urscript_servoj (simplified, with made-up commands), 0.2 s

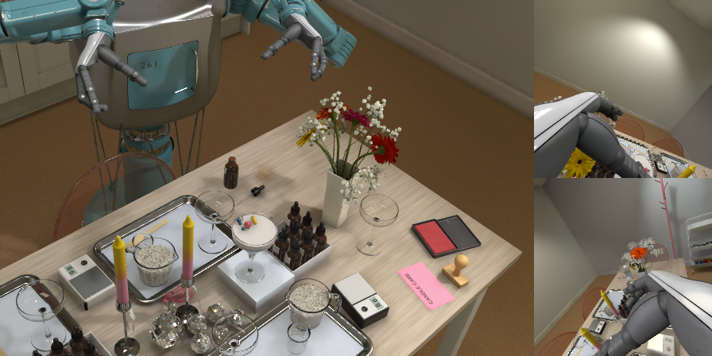R joints 136 56 -89 129 -122 98 -20, 546 -249 1194, 81 34 -47, 33 -94 -11, 91, tips 15 -12 123, 19 105 124, 4 83 122. L joints 76 41 -29 134 41 -89 121, 544 140 1176, 53 -77 -34, -82 -57 1, 96, tips 15 12 123, 21 -106 124, 4 -106 125. Torso joints 215. Camera 1614 -578 1987, -63 41 -67, 47 88 9
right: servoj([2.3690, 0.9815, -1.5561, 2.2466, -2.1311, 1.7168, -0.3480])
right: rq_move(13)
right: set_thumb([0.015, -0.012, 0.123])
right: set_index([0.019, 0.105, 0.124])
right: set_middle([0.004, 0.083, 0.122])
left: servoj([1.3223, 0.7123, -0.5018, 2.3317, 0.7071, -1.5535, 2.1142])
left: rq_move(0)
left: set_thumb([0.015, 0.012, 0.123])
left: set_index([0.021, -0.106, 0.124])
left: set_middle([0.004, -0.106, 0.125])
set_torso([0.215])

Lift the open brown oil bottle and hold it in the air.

right: rq_move(67)
right: set_index([0.016, 0.106, 0.124])
right: set_middle([0.006, 0.043, 0.079])
